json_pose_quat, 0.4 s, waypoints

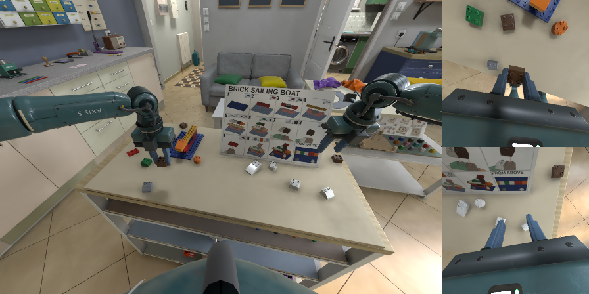R 502 -350 171, 22 2 -97, 2 -100 -1, 45. L 495 197 125, 0 0 -100, -4 -100 0, 30. Base. Head 0 40. Camera 114 0 503, 76 0 -64, 0 -100 0
{"right": {"position": [0.502, -0.350, 0.171], "rotation": [0.007, -0.994, -0.011, -0.112], "gripper": 0.045}, "left": {"position": [0.495, 0.197, 0.125], "rotation": [0.001, 1.000, -0.022, -0.002], "gripper": 0.030}, "base": [0.000, 0.000, 0.000], "head": [0.000, 0.700]}

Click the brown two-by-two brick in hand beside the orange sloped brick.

{"right": {"position": [0.502, -0.349, 0.172], "rotation": [0.005, -0.994, -0.006, -0.107]}, "left": {"rotation": [0.002, 1.000, -0.022, -0.002], "gripper": 0.001}, "base": [-0.004, -0.010, 0.000], "head": [-0.013, 0.709]}
